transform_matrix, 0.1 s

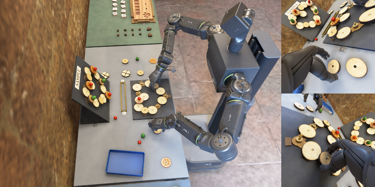R 422 -102 38, 0 0 -100, 76 65 0, 40, tips 13 12 104, 20 65 105, 5 65 105, -8 35 47, -18 35 43. L 443 209 31, 0 1 -100, -87 49 0, 58, tips 13 -3 105, 20 -75 105, 5 -74 105, -8 -34 55, -18 -32 50. Base. Camera 598 868 1259, -5 -60 -80, -100 7 1
right matrix: -0.651 0.759 0.002 0.422 0.759 0.651 -0.001 -0.102 -0.002 0.001 -1.000 0.038; gripper: 0.040; thumb: 0.013 0.012 0.104; index: 0.020 0.065 0.105; middle: 0.005 0.065 0.105; ring: -0.008 0.035 0.047; little: -0.018 0.035 0.043
left matrix: -0.493 -0.870 -0.002 0.443 -0.870 0.493 0.005 0.209 -0.003 0.005 -1.000 0.031; gripper: 0.058; thumb: 0.013 -0.003 0.105; index: 0.020 -0.075 0.105; middle: 0.005 -0.074 0.105; ring: -0.008 -0.034 0.055; little: -0.018 -0.032 0.050
base: 0.000 0.000 0.000

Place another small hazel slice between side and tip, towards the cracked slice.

right matrix: -0.651 0.759 0.002 0.422 0.759 0.651 -0.001 -0.102 -0.002 0.001 -1.000 0.039; gripper: 0.038; little: -0.018 0.034 0.044
left matrix: -0.493 -0.870 -0.003 0.443 -0.870 0.493 0.006 0.210 -0.004 0.005 -1.000 0.016; gripper: 0.049; thumb: 0.013 -0.007 0.105; index: 0.020 -0.070 0.105; middle: 0.005 -0.069 0.105
